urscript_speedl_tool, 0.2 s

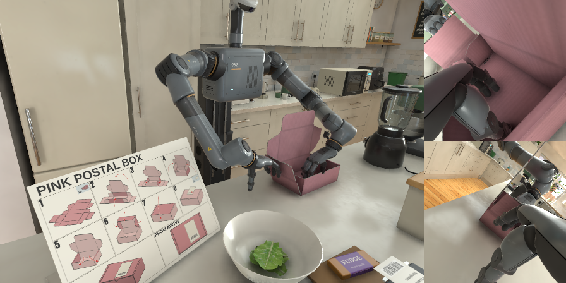R 194 471 876, 22 96 17, 74 -28 61, 96, tips 18 -13 121, 29 105 124, 6 106 124, -18 106 121. L 443 515 1000, 0 100 -1, 94 1 35, 61, tips 17 -7 123, 27 -84 125, 6 -85 124, -16 -85 121. Base. Camera 1448, 1 35 94, 100 -2 0

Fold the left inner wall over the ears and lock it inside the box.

speedl(in_tool([0.010, 0.003, -0.015, 0.00, 0.00, 0.00]), a=5) # right
rq_move(0) # right
set_thumb([0.000, 0.000, 0.000]) # right
set_index([0.000, 0.000, 0.000]) # right
set_middle([0.000, 0.000, 0.000]) # right
set_ring([0.000, 0.000, 0.000]) # right
speedl(in_tool([-0.001, 0.000, -0.005, 0.00, 0.00, 0.00]), a=5) # left
rq_move(98) # left
set_thumb([0.000, 0.000, 0.000]) # left
set_index([0.000, 0.000, 0.000]) # left
set_middle([0.000, 0.000, 0.000]) # left
set_ring([0.000, 0.000, 0.000]) # left
set_base([0.000, 0.000, 0.00])
